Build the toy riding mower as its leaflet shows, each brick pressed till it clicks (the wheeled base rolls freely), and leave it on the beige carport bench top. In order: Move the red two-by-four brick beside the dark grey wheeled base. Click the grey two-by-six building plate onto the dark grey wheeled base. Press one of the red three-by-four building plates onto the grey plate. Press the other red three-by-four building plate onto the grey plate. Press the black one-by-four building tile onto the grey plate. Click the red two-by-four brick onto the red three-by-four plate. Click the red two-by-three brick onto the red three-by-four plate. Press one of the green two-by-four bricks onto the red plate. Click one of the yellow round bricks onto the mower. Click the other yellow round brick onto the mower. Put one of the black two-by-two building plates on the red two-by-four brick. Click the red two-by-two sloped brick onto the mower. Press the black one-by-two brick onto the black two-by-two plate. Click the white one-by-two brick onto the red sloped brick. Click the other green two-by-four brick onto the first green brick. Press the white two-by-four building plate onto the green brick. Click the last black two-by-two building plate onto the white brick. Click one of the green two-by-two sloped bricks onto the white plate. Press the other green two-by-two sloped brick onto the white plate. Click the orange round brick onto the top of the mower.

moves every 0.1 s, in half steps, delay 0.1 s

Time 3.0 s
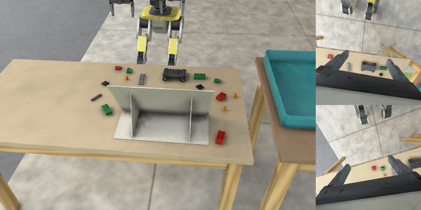C540 R444674661500600500598500480110e383639695 L515667650500600500598500480110e584630664

hold
R500504500 L500504500
R500512500e500512500 L500512500e500512500
R500518500e500518500 L500518500e500518500
R500512500e500514500 L500512500e500514500
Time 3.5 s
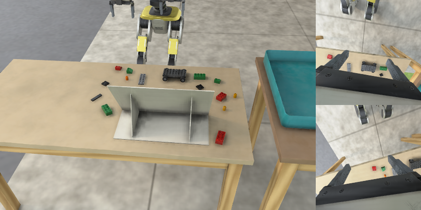C540 R444676661500600500598500480110e383641695 L515670650500600500598500480110e584633664

hold
hold
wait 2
B500500501
B501500509
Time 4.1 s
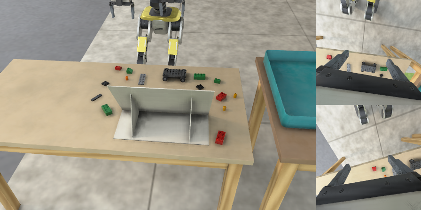C540 R444677660500600500598500480110e384642695 L515670650500600500598500480110e584633664

B502500521
L502500499 B503500535
R502500499 B504500546
L503500501 B505500556
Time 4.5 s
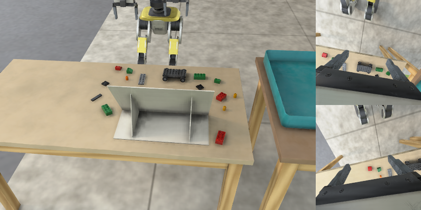C540 R450677656500600500599500488110e387642688 L522670651500600500599500488110e588633669

R502500499 B506500564
B507501570
B507501573
B507501574
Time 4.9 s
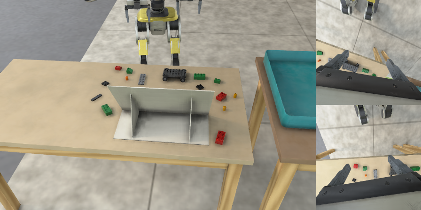C540 R473677645500600500599500511110e405642660 L544670657500600499599500511110e605633691

R500500500 B507500573
B506500568
B506500561
L500500500 B505500553
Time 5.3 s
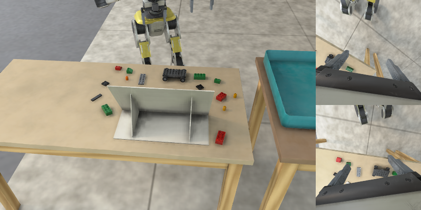C540 R494677641500600500595500531110e425642641 L561670667500600499595500531110e614633713

B504500543
B503500530
R498500500 B502500517
R496500499 L499500498 B502500505
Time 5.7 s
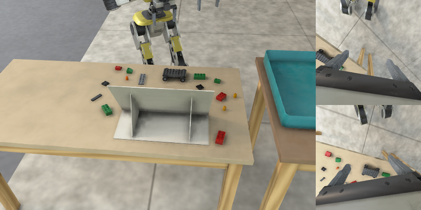C540 R505677640500600500592500540110e435642634 L569670672500600499592500540110e617633723

B508500495
B518500486
B530500479
B540499473
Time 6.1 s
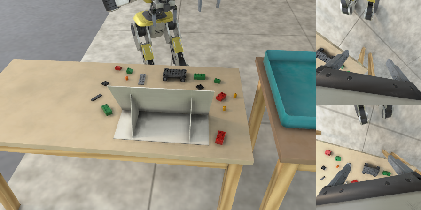C540 R504677633500600500593500537110e434642629 L569670663500600499593500537110e619633713

B549499468
L498500498 B555498463
B560498459
B564497456
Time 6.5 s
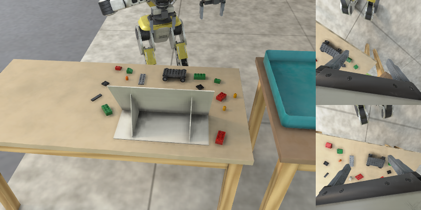C540 R500677610500600500596500527110e431642614 L569670633500600499596500527110e623633677

B566497455
B565497456
B562498458
R498500502 B558498460
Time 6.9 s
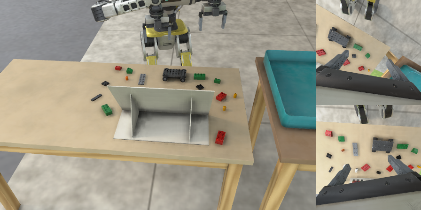C540 R492677584500600500599500513110e424642597 L563670597500600500599500513110e623633633

B552498464
B545498469
B536499475
L500500502 B526500482
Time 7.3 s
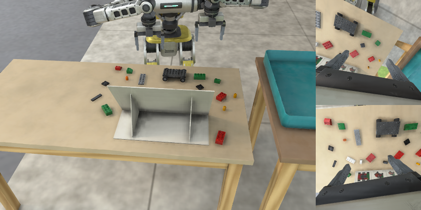C540 R484677566500600500600500504110e418642585 L556670571500600500600500504110e620633602

R502498502 B515500489
hold
hold
hold
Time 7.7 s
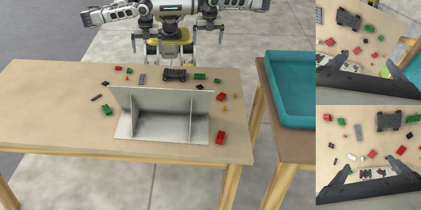C540 R483677563500600500600500502110e416642583 L554670567500600500600500502110e618633596

hold
hold
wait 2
E509510
E526528
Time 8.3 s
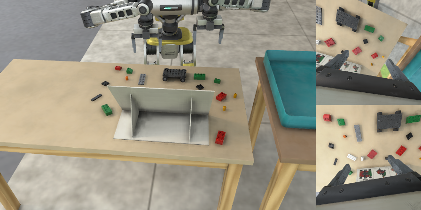C540 R483677563500600500600500502110e417642583 L555670567500600500600500502110e619633596

E539543
E537541
hold
hold
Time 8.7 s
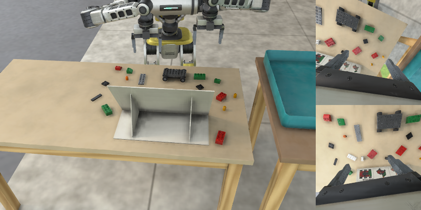C540 R483677563500600500600500502110e417642583 L555670567500600500600500502110e619633596

hold
hold
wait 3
B499500498
B499500492
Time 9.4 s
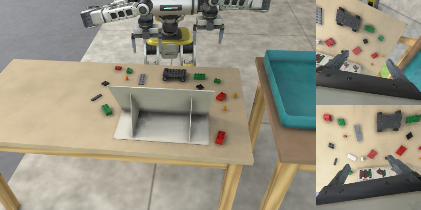C540 R483677563500600500600500502110e416642584 L554670567500600500600500502110e618633596

B498500482
B497500472
R498500500 L498500500 B496500463
B496500456
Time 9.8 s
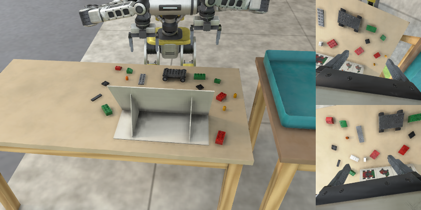C540 R477677566500600500600500495110e411642593 L548670566500600500600500495110e613633589

B495500448
B494500441
R498500502 B493501435
L498500500 B493501430
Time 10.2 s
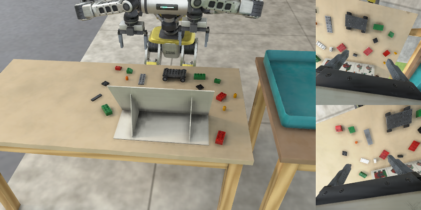C540 R463677574500600500598500481110e403642608 L535670563500600500598500481110e603633578

B492501425
B492500422
B492500421
B492501420
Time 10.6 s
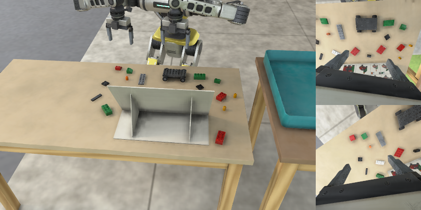C540 R444677593500600500590500457110e393642645 L510670565500600500590500457110e577633560

B492501420
B492501422
B493500425
B493500429
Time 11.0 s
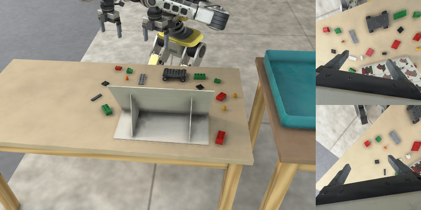C540 R430677615500600500577500436110e394642678 L488670571500600500577500436110e552633551

B493500434
B494501439
B495501446
B495500453
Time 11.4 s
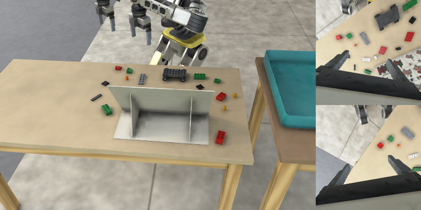C540 R423677635500600500563500422110e400642702 L471670581500600500563500422110e531633548

R501500498 L501500498 B496500461
B497500470
B498500479
B499500489
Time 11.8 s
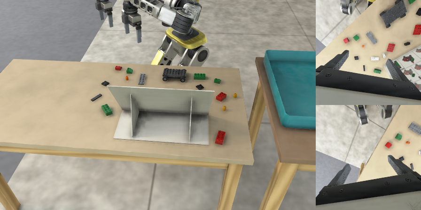C540 R421677646500600500554500416110e405642714 L463670587500600500554500416110e520633548

R501500498
R499500497 L501500498
hold
hold
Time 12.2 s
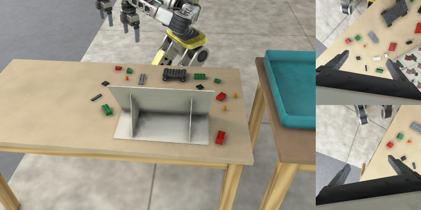C540 R421677647500600500553500415110e405642714 L462670588500600500553500415110e520633548

hold
hold
E507500
E529500
E562500
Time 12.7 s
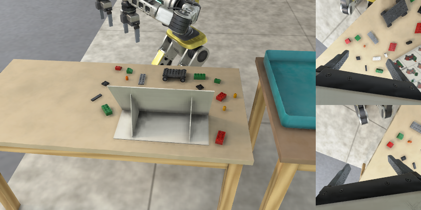C540 R421677647500600500553500415110e405642714 L462670588500600500553500415110e520633548

E593500
E613500
E615500
E599500
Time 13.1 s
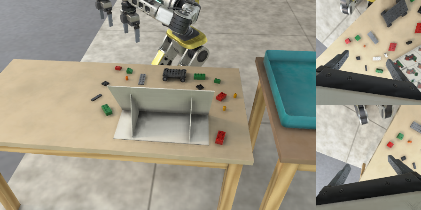C540 R421677647500600500553500415110e405642714 L462670588500600500553500415110e520633548

E567500
hold
hold
hold
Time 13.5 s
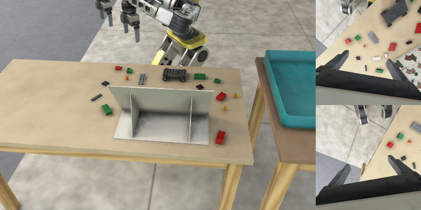C540 R421677647500600500553500415110e405642714 L462670588500600500553500415110e520633548

hold
hold
hold
L550514478506466492460
L599528454514430485460
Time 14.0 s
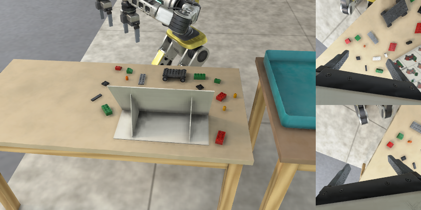C540 R421677647500600500553500415110e405642715 L466671586502600501561500421101e524634547

L616530444519418486460
L610526444520418485485
L608524443522418489500
L606524439523418493500
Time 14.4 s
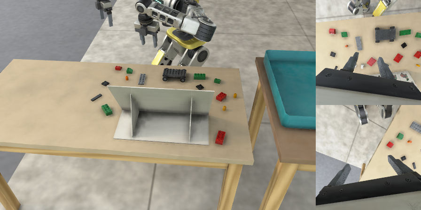C540 R421677647500600500553500415110e405642715 L491678574505598520596501472056e555644546

L601522436524418497500
L596522434525418498500
L593522428524420503500e616542581
L589524423521420508500
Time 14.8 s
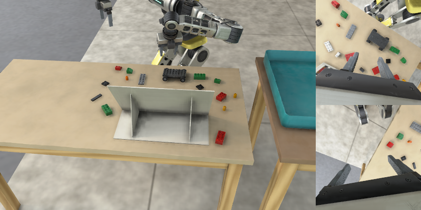C540 R421677647500600500553500415110e405642715 L512682559487592536594500534056e585653560

L586526420520420510500
L585528416519420513500
L580532414514418517500
L578536408512418519500e541526569
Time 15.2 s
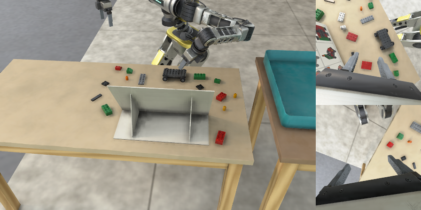C540 R421677647500600500553500415110e405642715 L531689541455584531556500583056e600659578

L575540405509420520500e526536557
L573544401505418522500
L571550400501418523500
L570556398497418524500e508538539
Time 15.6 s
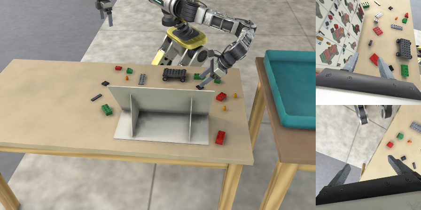C540 R421677647500600500553500415110e405642715 L548699520431572499498500600056e605666590

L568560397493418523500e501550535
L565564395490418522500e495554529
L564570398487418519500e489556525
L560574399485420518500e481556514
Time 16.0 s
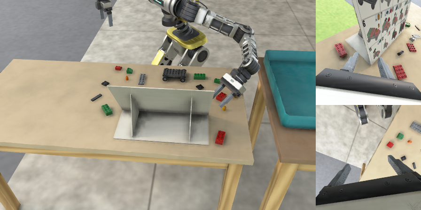C540 R421677647500600500553500415110e405642714 L563713498435559452440499580056e604678596

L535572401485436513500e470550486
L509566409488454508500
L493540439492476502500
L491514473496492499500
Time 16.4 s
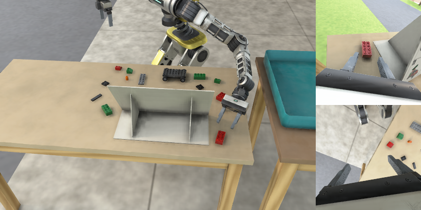C540 R421677647500600500553500415110e405642715 L568727480453550428416499554056e598687591

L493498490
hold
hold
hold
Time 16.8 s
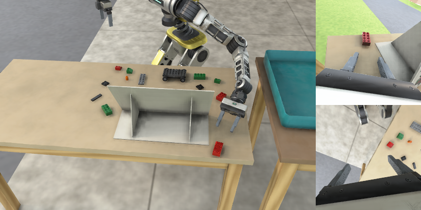C540 R421677647500600500553500415110e405642715 L567727479454550427415500553056e597687590

hold
hold
L500500500
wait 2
L493486473509500495500
L485476446517500488500
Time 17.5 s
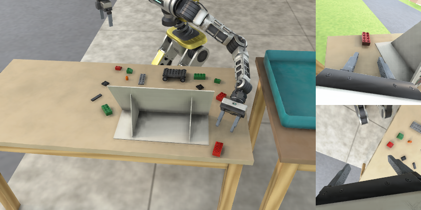C540 R421677647500600500553500415110e405642714 L567726477454552428415500553056e597684587

L478490429523500486500
L479510429523500486500
L485508448513498489500
L495504478
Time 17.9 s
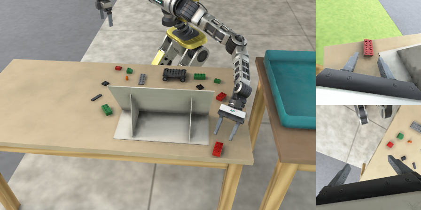C540 R421677647500600500553500415110e405642715 L562726463460566436415500553056e589673568

L501504496
hold
hold
hold
hold
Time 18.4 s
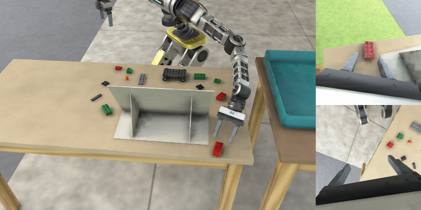C540 R421677647500600500553500415110e405642715 L562726462460566436415500553056e588673568

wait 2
L497504499
L494510494500502500500
L491516486
L490520480e467526481
L487520479e457544484
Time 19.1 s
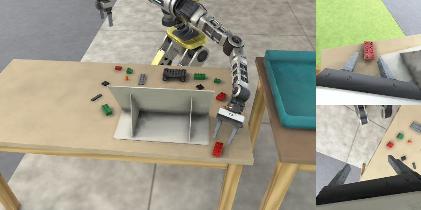C540 R421677647500600500553500415110e405642714 L561729460460566437416500554056e584676565

L488520481e454544487
L490516488e465528490
L494508494500500500460e481512493
L499502496500500500460
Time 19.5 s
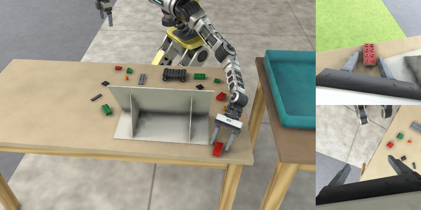C540 R421677647500600500553500415110e405642714 L559733457460566437416500554056e576683562

L499500498500500500460
L500500500500500500490
L501492504500500500490
L509456516500506500490e531492517
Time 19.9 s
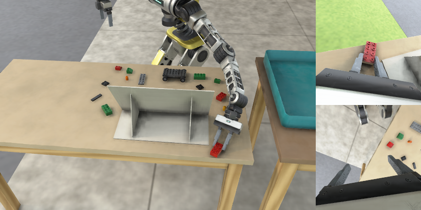C540 R421677647500600500553500415110e405642714 L559733457460566437416500554031e577683563

L519418534500516500500e551482530
L533416565500528500500e560486544
L544430591501540502500e556496556
L547440607501544502500e552500557
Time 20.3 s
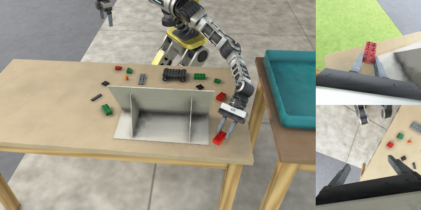C540 R421677647500600500553500415110e405642714 L563719465453566442422500563031e586680569

L540442613500546500500e545500555
L533446617500546500500
L524452622501546502500
L512460629501546502500
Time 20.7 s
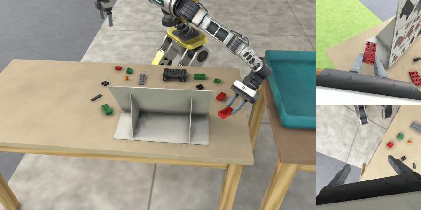C540 R421677647500600500553500415110e405642714 L572705492435566462450501587031e598680585

L498466633501546502500e523510560
L479480633503548501500e514518558
L459496628503548501500e518508562
L437512619501546502500e524490562
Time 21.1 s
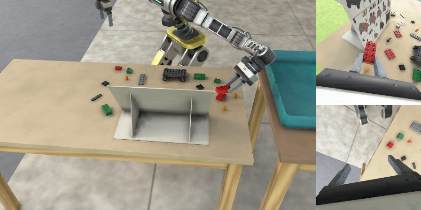C540 R421677647500600500553500415110e405642714 L570699520427567486482501598031e603682599

L421526607501546502500e525474551
L409540590503546503500e519470526
L400548574503546503500e511468496
L395554561501546502500e509454468
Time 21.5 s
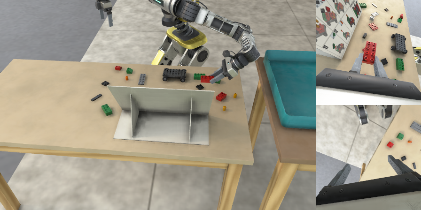C540 R421677647500600500553500415110e405642714 L555704540426567509512500599031e606678606

L394560550501544502500e496466442
L395564540501544502500e480492424
L395564532501544502500e463510409
L393566526500544500500e448508395
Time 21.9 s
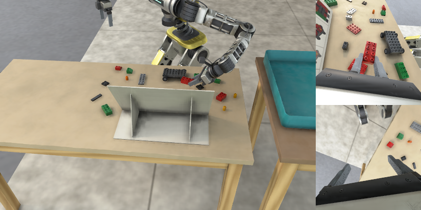C540 R421677647500600500553500415110e405642714 L530719552434566536548500588031e603673589

L401566519500540500500e436500392
L440550511500526500500
L482530502
L497518499
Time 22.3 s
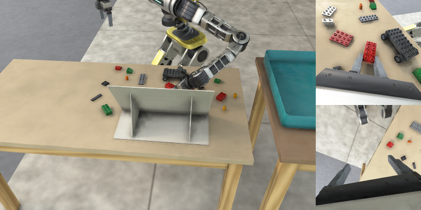C540 R421677647500600500553500415110e405642714 L513731555445566552568499573031e594672573

L499510498
L499504498
L500502500
hold
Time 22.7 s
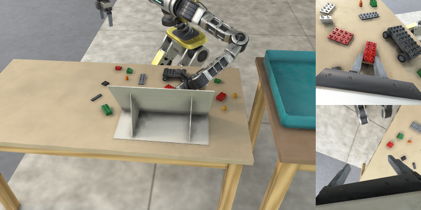C540 R421677647500600500553500415110e405642715 L513732555445566551568499574031e593672573

hold
L500500500500500500525
hold
hold
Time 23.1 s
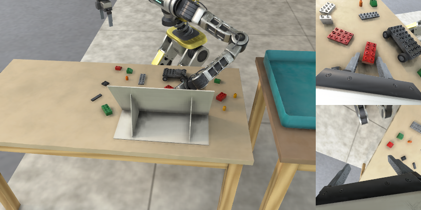C540 R421677647500600500553500415110e405642715 L513733555445566551568499574056e593672573

hold
L502496499
L509472489495496497500
L508452485491490490500
L476458512485480480500e514484512
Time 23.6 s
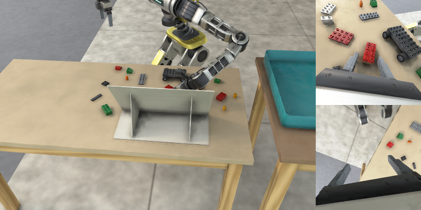C540 R421677647500600500553500415110e405642715 L514730554445567549567500574056e594672574

L439474540480472469540
L424486551477470467540e483446461
L424492551480470469536e458434434
L428496552484472469500e430442417
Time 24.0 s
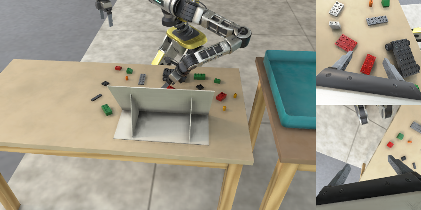C540 R421677647500600500553500415110e405642714 L504723560453583529552500585096e595664572

L431498553488472468500
L433500553488470468500
L432502551487470466500
Re500500500 L432504551488470464500e316478437
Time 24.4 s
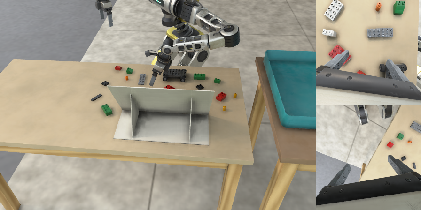C540 R421677647500600500553500415110e405642714 L486723573473596509531500595110e563650548

L430510556492470463500e308504465
L431514560495470464500e314512490
L454512540497480476500
L483510518
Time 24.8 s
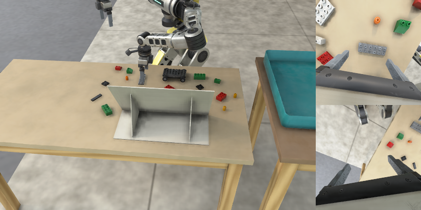C540 R421676647500600500553500415110e405642714 L471725585499600500510500600110e527651544

L501508502
hold
hold
hold
